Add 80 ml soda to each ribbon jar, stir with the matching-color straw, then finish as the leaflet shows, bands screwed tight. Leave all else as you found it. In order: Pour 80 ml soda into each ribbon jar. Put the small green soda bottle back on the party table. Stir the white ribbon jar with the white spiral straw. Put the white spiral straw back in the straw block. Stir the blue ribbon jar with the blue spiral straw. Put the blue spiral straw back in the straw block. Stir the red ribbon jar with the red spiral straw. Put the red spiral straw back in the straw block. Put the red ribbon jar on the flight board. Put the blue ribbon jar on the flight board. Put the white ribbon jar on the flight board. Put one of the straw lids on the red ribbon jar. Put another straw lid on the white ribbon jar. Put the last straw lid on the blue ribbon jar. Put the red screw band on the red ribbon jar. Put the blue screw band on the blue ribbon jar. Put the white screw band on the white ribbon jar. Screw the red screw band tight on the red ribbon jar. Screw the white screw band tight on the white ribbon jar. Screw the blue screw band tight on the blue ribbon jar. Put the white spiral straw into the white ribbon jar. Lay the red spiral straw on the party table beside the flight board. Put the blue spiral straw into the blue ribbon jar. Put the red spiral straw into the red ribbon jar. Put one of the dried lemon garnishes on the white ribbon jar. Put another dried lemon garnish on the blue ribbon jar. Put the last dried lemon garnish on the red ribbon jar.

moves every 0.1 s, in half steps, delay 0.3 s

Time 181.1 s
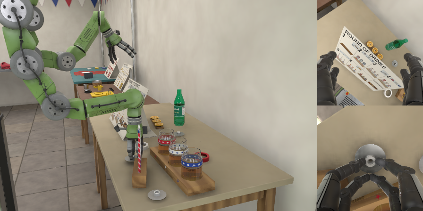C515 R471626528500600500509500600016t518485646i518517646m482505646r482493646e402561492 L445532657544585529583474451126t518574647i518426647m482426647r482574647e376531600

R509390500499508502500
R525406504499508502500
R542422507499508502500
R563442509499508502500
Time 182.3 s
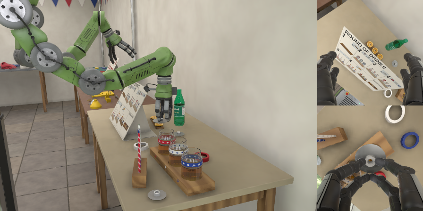C515 R505586533499600499528501596016t518485646i518517646m482505646r482493646e433541504 L445532657544585529583474451126t518574647i518426647m482426647r482574647e376531600

R495506497502502496500
hold
hold
R498508499
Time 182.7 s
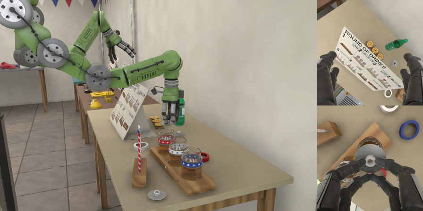C515 R510590534499600500534500594016t518485646i518517646m482505646r482493646e439537505 L445532657544585529583474451126t518574647i518426647m482426647r482574647e376531600

R498516499
R496524498
R495530497
R495526497
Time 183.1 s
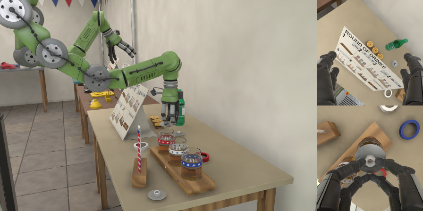C515 R509592534500600500535500594016t518485646i518517646m482505646r482493646e438538505 L445532657544585529583474451126t518574647i518426647m482426647r482574647e376531600

R496518498
R498512499
R498506499
hold
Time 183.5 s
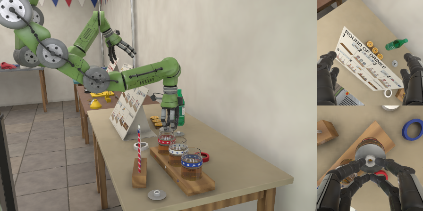C515 R509597534500600500535500594016t518485646i518517646m482505646r482493646e437539504 L445532657544585529583474451126t518574647i518426647m482426647r482574647e376531600

hold
Rt500507498i500490497m500490496r500509496
Rt500502499i500497499m500497499r500503499
Rt500499500i500501500m500501500r500499500
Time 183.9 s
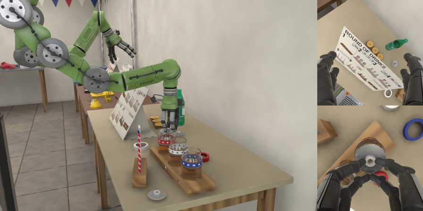C515 R509599534500600500535500594016t518485646i518517646m482505646r482493646e437539504 L445532657544585529583474451126t518574647i518426647m482426647r482574647e376531600

Rt500498500i500501500m500501500r500499500
Rt500498500i500502500m500502500r500498500
Rt500497500i500502500m500502500r500498500
Rt500494500i500506500m500507500r500493500
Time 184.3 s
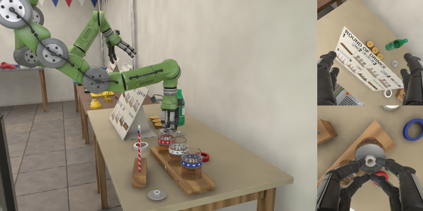C515 R509599534500600500535500594018t518484646i518518646m482506647r482492646e437539504 L445532657544585529583474451126t518574647i518426647m482426647r482574647e376531600

Rt500491500i500509500m500514500r500488500
Rt500491500i500510500m500514500r500489500
Rt500493500i500508500m500510500
Rt500498500
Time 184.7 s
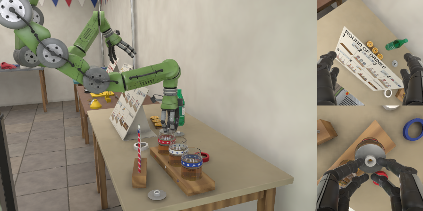C515 R509599534500600500535500594026t518480646i518521646m482510647r482488646e437539504 L445532657544585529583474451126t518574647i518426647m482426647r482574647e376531600

Rt500504500i500497500
R496496498500498500500t500504500r500499500
R496480498500492500500t500504500
R498462499500482500500t500502500i500496500
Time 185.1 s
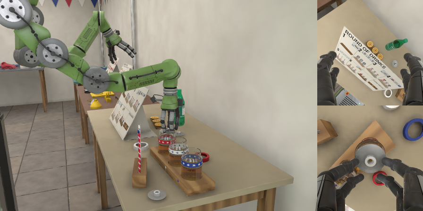C515 R509599534500600500535500594042t518472646i518530646m482522647r482479646e437539504 L445532657544585529583474451126t518574647i518426647m482426647r482574647e376531600

R499460497500456500500t501500500i500500501m500499500r500501500
R496472498500432500500t500503499i500495499m500494498r500506498
R492480507500420500500t500501500i500498500m500501500r500499500
R485484519500416500500t500502500i500496499m500498499r500502499
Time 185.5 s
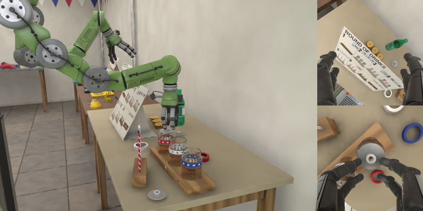C515 R509594534500600500524499597032t518477646i518525646m482522647r482478646e437539504 L445532657544585529583474451126t518574647i518426647m482426647r482574647e376531600

R474486536498418499500t500499501i500499501m500503501r500497501
R461492552498418499500
R452496569500418500500
R447504574500420500500
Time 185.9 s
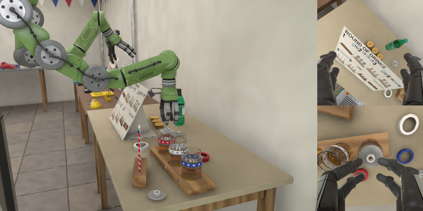C515 R507590537500600501465500594027t518479646i518522646m482520646r482480646e437538505 L445532657544585529583474451126t518574647i518426647m482426647r482574647e376531600

R453514566500420500500
R464528551499418502500
R478544529500418500500
R489554512502420501500
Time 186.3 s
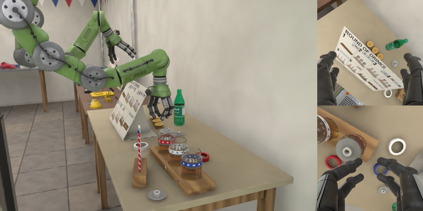C515 R497590552501600500417501556028t518478647i518522647m482522647r482478646e432539511 L445532657544585529583474451126t518574647i518426647m482426647r482574647e376531600

R495552502502432501500
R496542498501444498500
R497530496501460498500
R499518497501476498500
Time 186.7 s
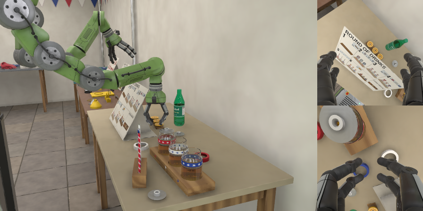C515 R493600558499600500400499499028t518478647i518522647m482522647r482478646e429539514 L445532657544585529583474451126t518574647i518426647m482426647r482574647e376531600

R499506497501490498500
hold
hold
B502502500
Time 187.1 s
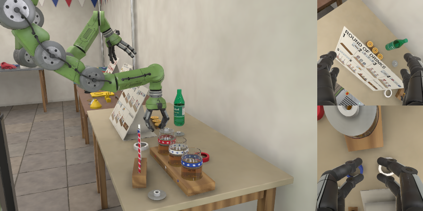C515 R493606558500600500404500473028t518478647i518522647m482522647r482478646e429540514 L445532657544585529583474451126t518574647i518426647m482426647r482574647e376531600

B509506500
B519512500
B529519500
B538524500
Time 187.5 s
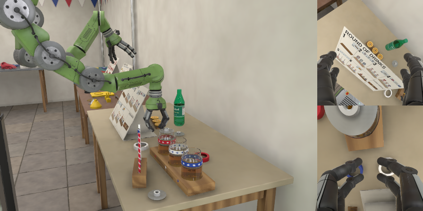C515 R493606559501600500404501473028t518478647i518522647m482522647r482478646e429540515 L445532658544585530583474451126t518574647i518426647m482426647r482574647e376531601

B544528500
B546530501
B547530501
B546529500
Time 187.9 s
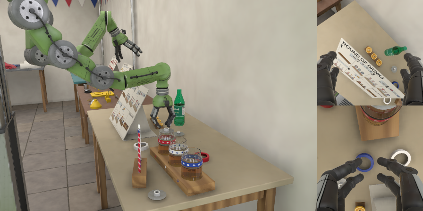C515 R503606571501600500404501473028t518478647i518522647m482522647r482478646e438540526 L455531670544585530583474451126t518574647i518426647m482426647r482574647e385531612

B542527500
B535523500
B528518500
B519512500
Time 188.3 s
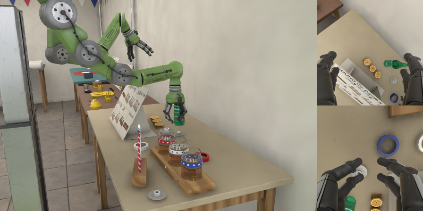C515 R519606591500600500404500473028t518478647i518522647m482522647r482478646e453540545 L471532690544585529583474451126t518574647i518426647m482426647r482574647e400531630

B509506500
hold
hold
hold
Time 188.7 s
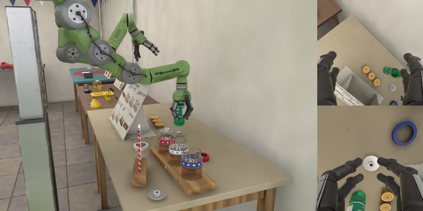C515 R527606602500600499404500473028t518478647i518522647m482522647r482478646e461541556 L479532701544585529583474452126t518574647i518426647m482426647r482574647e409531642

hold
hold
hold
hold
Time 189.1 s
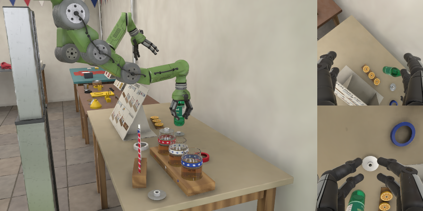C515 R525606600501600500404501473028t518478647i518522647m482522647r482478646e462541557 L477531699544585530583474451126t518574647i518426647m482426647r482574647e409531643

hold
hold
R492500502500482500500
R490506510500464500500
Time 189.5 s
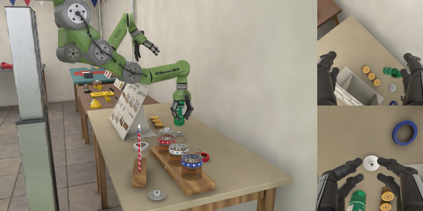C515 R527606601500600500404500473028t518478647i518522647m482522647r482478646e462540557 L479532700544585529583474451126t518574647i518426647m482426647r482574647e409531643

R485510519500444500500
R480512525500430500500
R479514527500426500500
R478512524500430500500
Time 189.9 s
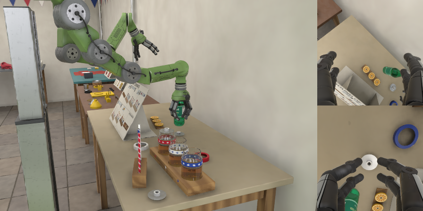C515 R525607603500600500410500456028t518478647i518522647m482522647r482478646e462540558 L478532700544585530583474451126t518574647i518426647m482426647r482574647e409531643

R481508519500440500500
R485506515502452501500
R491506509503468499500
R494504503501482498500
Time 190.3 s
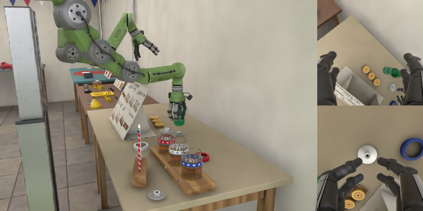C515 R521610609500600499446499416028t518478647i518522647m482522647r482478646e460540561 L478532700544585529583474451126t518574647i518426647m482426647r482574647e409531643

R496500500500492500500
hold
R499498497
hold
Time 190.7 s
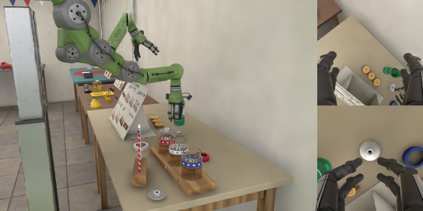C515 R519611611501600500465500406028t518478647i518522647m482522647r482478646e460539562 L478532700544585529583474451126t518574647i518426647m482426647r482574647e409531643

R499500497
R499512497
R499528497
R499542497
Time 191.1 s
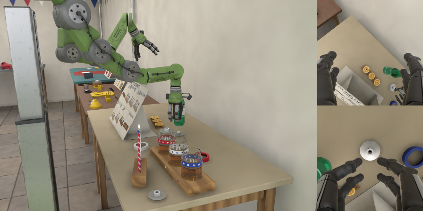C515 R519612611500600500465500406028t518478647i518522647m482522647r482478646e460539562 L478532700544585529583474451126t518574647i518426647m482426647r482574647e409531643

R499548497
R499536497
R499522497
R499510497
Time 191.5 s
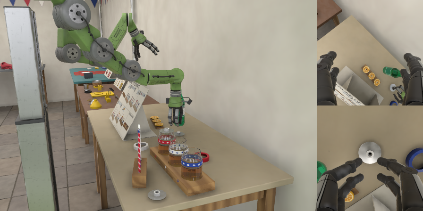C515 R519619611500600500465499406028t518478647i518522647m482522647r482478646e461539563 L478532700544585529583474451126t518574647i518426647m482426647r482574647e409531643

hold
hold
hold
R498510499t500503500i500496500m500497500r500502500
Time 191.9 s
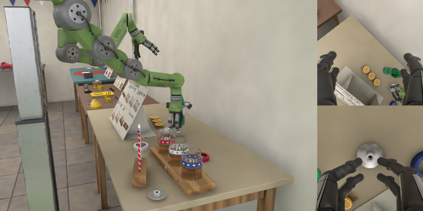C515 R519624611500600500465500406028t518478647i518522647m482522647r482478646e463537564 L478532700544585529583474451126t518574647i518426647m482426647r482574647e409531643

R498524499t500505500i500494500m500495500r500505500
R499528497t500505500
R499524497t500505500i500494500m500495500r500505500
R497514496t500505500i500494500m500495500r500505500
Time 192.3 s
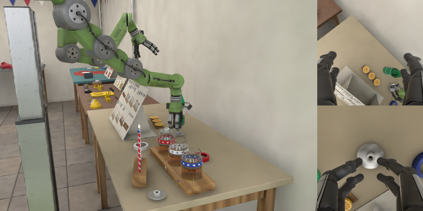C515 R519626611500600500465500406025t518479647i518520647m482521647r482479646e463537564 L478532700544585529583474451126t518574647i518426647m482426647r482574647e409531643

Rt500501500i500499499m500495500r500505500
Ri500499499m500495500r500505500
Rt500500499m500495500r500505500
Rm500495500r500505500
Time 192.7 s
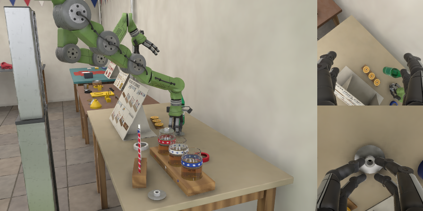C515 R520630612500600500465500406017t519483647i518516648m482515647r482485647e466532567 L478532700544585529583474451126t518574647i518426647m482426647r482574647e409531643

Rm500495500r500505500
Rm500495500r500505500
Rm500498499r500501500
Rt500505498i500493498m500494497r500504498
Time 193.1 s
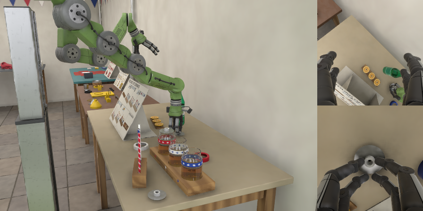C515 R520630612500600500465500406018t519482647i518517647m482510647r482491647e466532567 L478532700544585529583474451126t518574647i518426647m482426647r482574647e409531643

Rt500509497i500488496m500489494r500508496
R498494495t500510496i500486494m500487493r500511494
R498476490501502498500i500487495
R501454480502508496500t500507498i500491497m500492497r500507497
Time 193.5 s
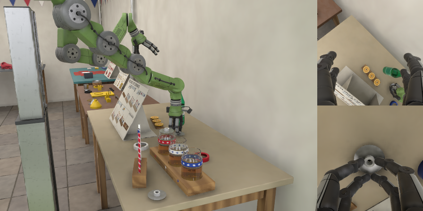C515 R519630612500600500465500406017t519483647i518516646m482508647r482494646e466532567 L478532700544585529583474451126t518574647i518426647m482426647r482574647e409531643

R505444448504526493500t500506499i500493498m500494498r500505498
R511444415506544489500t500507498i500491497m500493497r500506497
R513448400507552488500t500508497i500489496m500491496r500508496
R515448399505552487500t500509496i500488495m500489495r500509495
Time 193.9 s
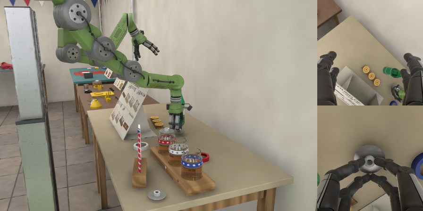C515 R520624609502600501460502408016t519483646i518515646m482506646r482495645e462539563 L478532700544585529583474451126t518574647i518426647m482426647r482574647e409531643

R517450400505552487500i500486494m500488494r500511495
R521450402506546489500
R531448408506526497500i500487495
R540448413507510504500
